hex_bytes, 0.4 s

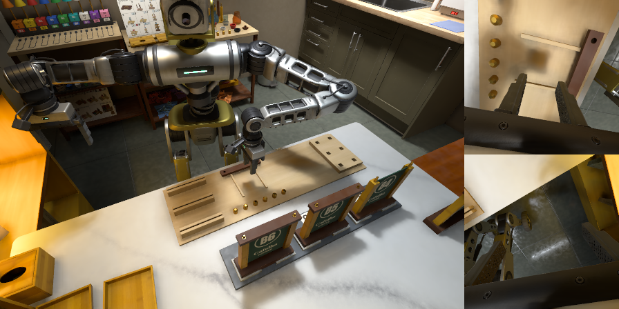R -495 479 533, 0 100 0, -99 0 -16, 110. L 56 653 588, 0 100 0, -41 0 91, 42. Base. Camera 1512, -1 71 71, 100 1 0

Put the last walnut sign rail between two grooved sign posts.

80080080080080080000091CB379D48008008009EA800800800
